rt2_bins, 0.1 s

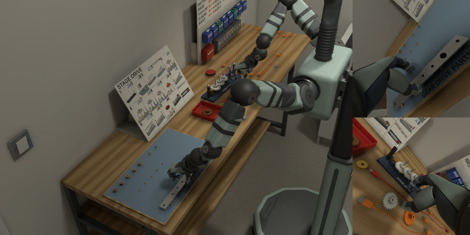R 464 -130 91, 0 0 -100, 99 -11 0, 36, tips 12 15 104, 20 64 105, 5 64 105, -8 34 55. L 389 563 46, 0 0 -100, -100 -2 0, 42, tips 13 -12 104, 20 -67 105, 5 -67 105, -9 -34 55. Base. Camera -241 1445 1203, 46 -64 -62, -84 -53 -7

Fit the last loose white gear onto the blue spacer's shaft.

0 128 128 116 128 128 132 140 128 128 128 128 128 128 128 128 128 128 128 128 128 128 128 128 128 128 120 128 128 128 128 128 128 128 128 128 128 128 128 128 128 128
